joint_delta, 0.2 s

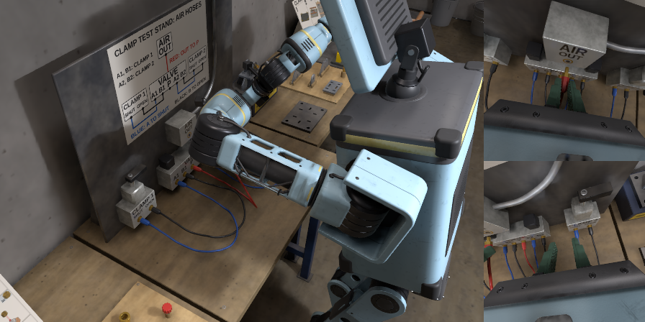R joints 121 37 -122 109 58 -56 -93, 557 -182 228, 59 1 -80, 0 -100 -1, 30. L joints 112 9 -114 86 63 -62 -90, 585 5 211, 59 -1 -81, -1 -100 1, 14. Torso joints 499. Base. Camera -71 878 1082, 38 -64 -67, -86 -51 1

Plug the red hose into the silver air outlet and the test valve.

L497497502480506506483487 B500500500
